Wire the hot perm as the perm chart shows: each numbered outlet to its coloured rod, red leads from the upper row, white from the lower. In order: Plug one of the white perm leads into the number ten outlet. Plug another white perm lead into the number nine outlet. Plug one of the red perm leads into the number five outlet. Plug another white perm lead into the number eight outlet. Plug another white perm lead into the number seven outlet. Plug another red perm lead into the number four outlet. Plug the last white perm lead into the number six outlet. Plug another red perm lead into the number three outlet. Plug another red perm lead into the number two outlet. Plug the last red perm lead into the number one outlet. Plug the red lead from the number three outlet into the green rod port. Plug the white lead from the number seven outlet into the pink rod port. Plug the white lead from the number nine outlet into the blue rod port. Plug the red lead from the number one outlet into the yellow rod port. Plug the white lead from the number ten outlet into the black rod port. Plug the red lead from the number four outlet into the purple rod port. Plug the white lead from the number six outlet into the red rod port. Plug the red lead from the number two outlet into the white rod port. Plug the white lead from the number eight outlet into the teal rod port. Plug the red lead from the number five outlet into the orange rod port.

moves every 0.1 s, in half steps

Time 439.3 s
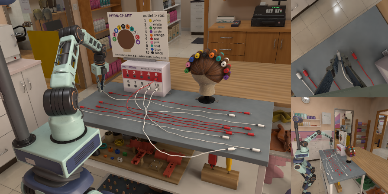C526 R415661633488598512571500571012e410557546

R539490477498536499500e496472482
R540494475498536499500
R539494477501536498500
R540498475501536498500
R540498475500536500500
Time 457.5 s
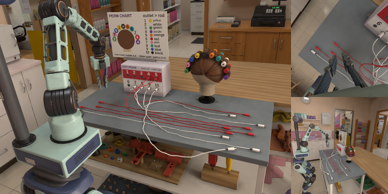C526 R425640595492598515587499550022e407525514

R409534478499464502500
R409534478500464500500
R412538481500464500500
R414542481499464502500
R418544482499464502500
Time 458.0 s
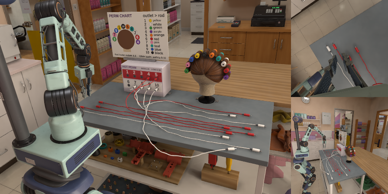C526 R400651590487598511565500576022e403526515

R430542484499470502500
R443542487500476500500
R465536493500486500500e485514519
R482528497499494502500e490512516
R494516498
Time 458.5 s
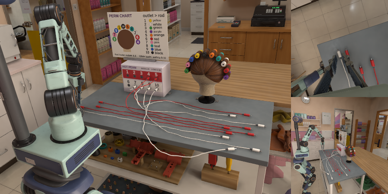C526 R387661587485599508549500587022e399530520

R500504500
hold
hold
hold
R500514500500496500500
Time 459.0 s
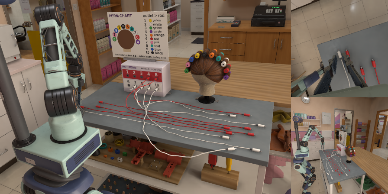C526 R387662587485598508549500587022e399530520

R500528500500494500500
R500530500500494500500
R498524499500494500500
R500520500
R500518500
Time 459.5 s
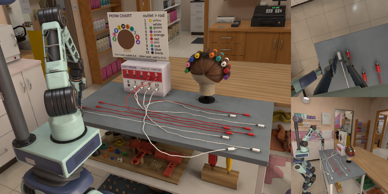C526 R387669587484599507545500590022e399533525

R500512500
R500508500
R500506500
hold
R500506500500500500490
R500506500500500500490
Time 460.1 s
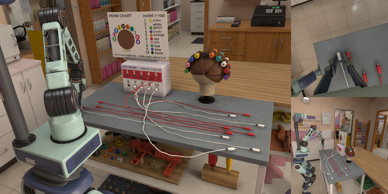C526 R387670587485598508545500589019e400534526

R500506500500500500490
R499506498498500499485
hold
hold
hold
hold
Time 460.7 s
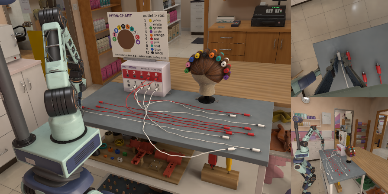C526 R387670587485599508545500589012e399534526

R502480499500506500500
R506456502500514500500
R515446506500524500500
R524452510498532499500
R533460517498536499500
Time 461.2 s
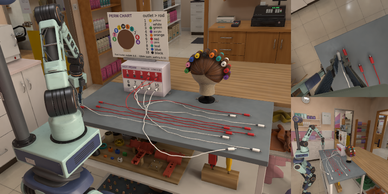C526 R390660588486598510559500581012e399529519

R538466520500538500500
R544476522500538500500
R546482522500536500500
R548488523500536500500
R550492523501536498500
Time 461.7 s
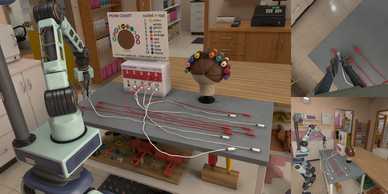C526 R402653594490598514584501555012e400528518

R552498524501536498500e493510513
R552500524500536500500e492512516
R550502523500536500500e495514517
R550504523501538498500
R550508523501538498500
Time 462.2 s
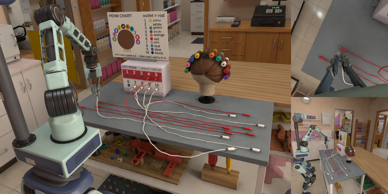C526 R414653600495599516597500526012e398532522

R550508523501536498500
R552510524500536500500
R550512523500536500500
R550512523502536499500
R548512523502536499500
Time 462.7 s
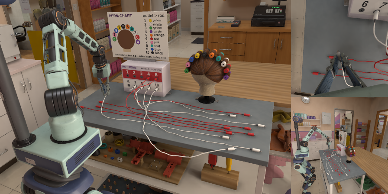C526 R429656607502599517599500488012e399538530

R550512522500538500500
R548514521500536500500
R542512519501530498500
R535510517501524498500
R529508514502516501500
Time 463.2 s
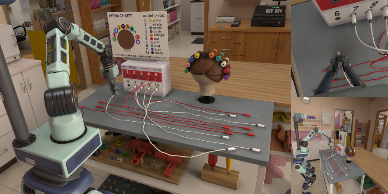C526 R442659613508599515591499458012e399545537

R524506510502508501500
R513502506
hold
R500500500
hold
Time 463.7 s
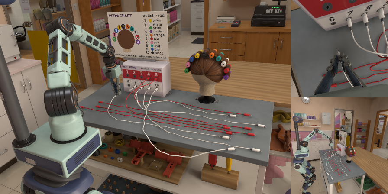C526 R445660614508598516589500455012e401547538

R500500500
hold
hold
R512494516
R527488532
R536488543498500501500
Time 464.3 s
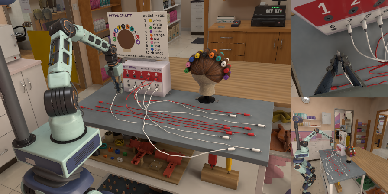C526 R449658619508599515589500455012e403549540

R537490547
R531494547e521538528
R524498542e517536523
R518500534
R516500527
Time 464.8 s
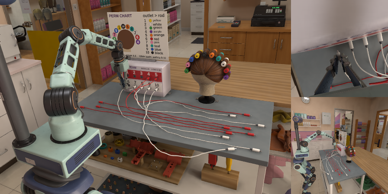C526 R455657629508599514590500455012e409559547

R511500521
R510500517502502501500
R509500515
R507500514
R507500514502500499500
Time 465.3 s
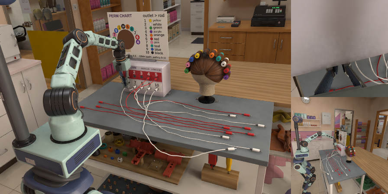C526 R458657634507599515589500455012e413563550

R508498517
R509496519505500497500
R511496521
hold
hold
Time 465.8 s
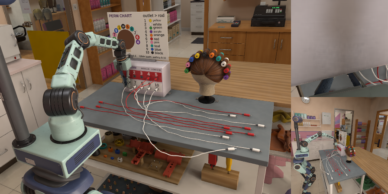C526 R459657636508599515589500455012e414566551

R504498507504500499500
R501498504500500500510
R501498502
hold
hold
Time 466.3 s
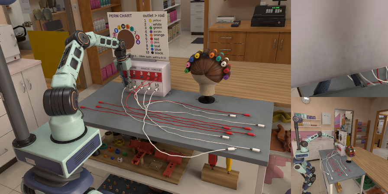C526 R459657636508599515589500455022e414565551

hold
hold
R494474492500496500500
R488448482500490500500
R484442475500480500500
R482454475500470500500
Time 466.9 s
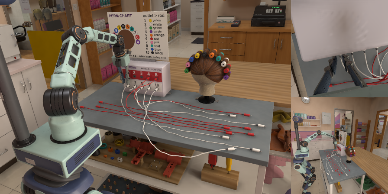C526 R457648633506598516593500462022e412557547

R479466470500464500500
R472472464500462500500
R467482462498462499500e487458470
R465488462498462499500e487462470
R463496459499462502500e494464469
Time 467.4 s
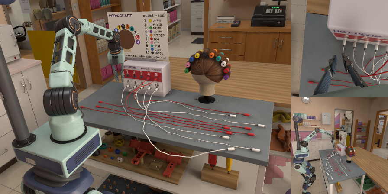C526 R449642623501598518600500497022e410544537

R465500460499464502500
R463504461498464499500
R460508463498462499500
R461510461500462500500
R465512462500464500500
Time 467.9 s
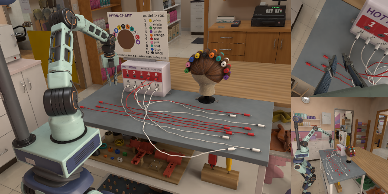C526 R438643612495598517595499532022e409536529

R462514463498464501500
R464516464498464501500
R464518464500462500500
R464518464500462500500
R464522464499462502500
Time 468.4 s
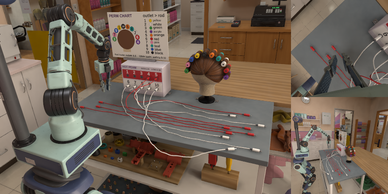C526 R428648602489598514577499563022e410532524

R466524466499462502500
R467526467500464500500
R469528469500466500500
R472532474498468499500
R478532480498474499500e497508512
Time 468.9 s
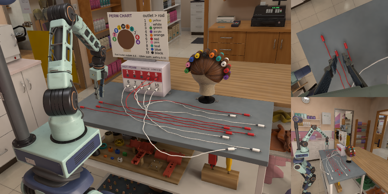C526 R420656593486599509552500586022e412531523

R487532488499484502500e498510514
R492530492
R497516495
R499504498500500500500
hold
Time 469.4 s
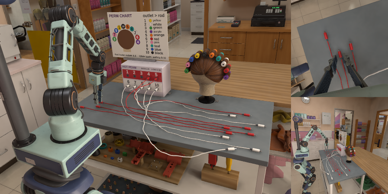C526 R418661591484598508545500589022e412532525

hold
hold
R501514502
R501528502
R500530500
R500524500
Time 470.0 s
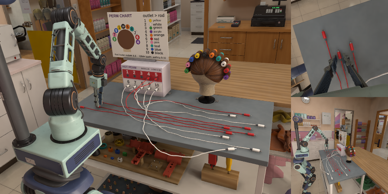C526 R418666592484598508545500589022e412535528

R500520500
R500516500
R500512500
R500510500
hold
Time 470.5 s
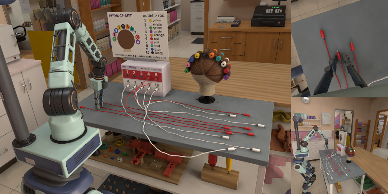C526 R418670592484598508545500589021e413536530

hold
R498506499500500500490
R498506499500500500490
R498506499500500500490
R500506500498500499484
hold
